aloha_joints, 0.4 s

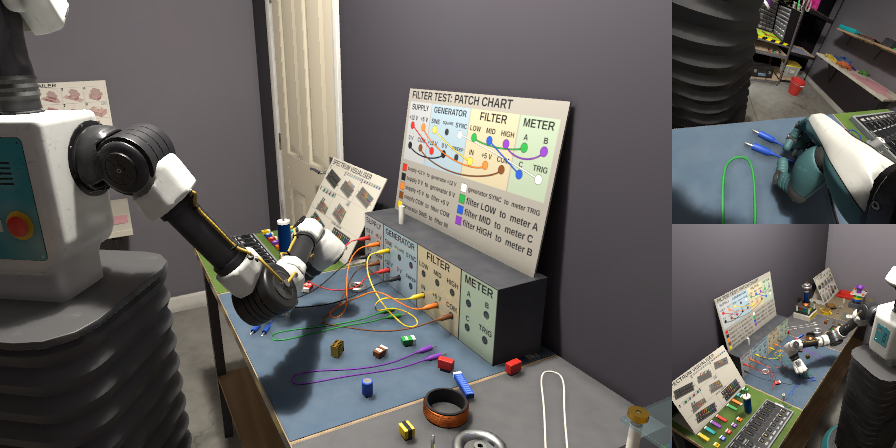R joints 8 32 90 79 -105 -68, 332 -285 19, -29 15 -95, 11 99 12, 3, tips 18 34 106, 18 60 108, 6 43 74, -10 40 66, -21 39 60. Torso joints 446. Base. Camera -745 -666 637, 93 18 -32, 18 -98 -3
[0.146, 0.561, 1.576, 1.386, -1.838, -1.191, 0.03, 0.018, 0.034, 0.106, 0.018, 0.060, 0.108, 0.006, 0.043, 0.074, -0.010, 0.040, 0.066, -0.021, 0.039, 0.060, 0.446, 0.000, 0.000, 0.000]

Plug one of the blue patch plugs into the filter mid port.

[0.114, 0.535, 1.540, 1.348, -1.790, -1.232, 0.03, 0.018, 0.034, 0.106, 0.018, 0.060, 0.108, 0.006, 0.044, 0.075, -0.010, 0.040, 0.066, -0.021, 0.039, 0.060, 0.446, 0.000, 0.000, 0.000]
